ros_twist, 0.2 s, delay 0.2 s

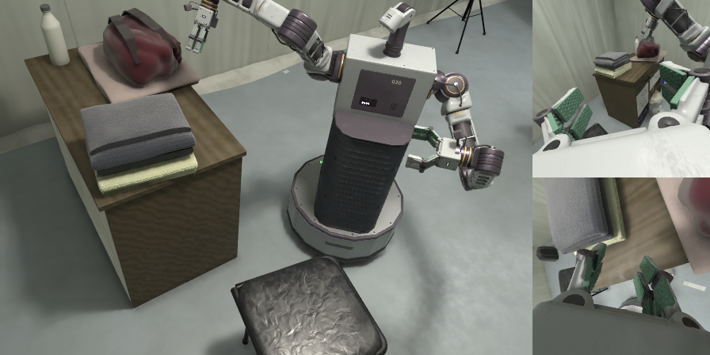R 171 -743 1061, 49 -22 -84, -87 -12 -48, 58. L 524 71 1077, -14 -98 -10, -98 13 13, 112. Camera 1644 -220 2000, -68 -9 -73, -21 98 8

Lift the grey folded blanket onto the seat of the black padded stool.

right_twist: {linear: {x: 0.129, y: -0.176, z: -0.069}, angular: {x: 0.17, y: -0.21, z: -0.50}}
right_gripper: {position: 0.058}
left_twist: {linear: {x: 0.000, y: 0.000, z: 0.000}, angular: {x: 0.00, y: 0.00, z: 0.00}}
left_gripper: {position: 0.112}
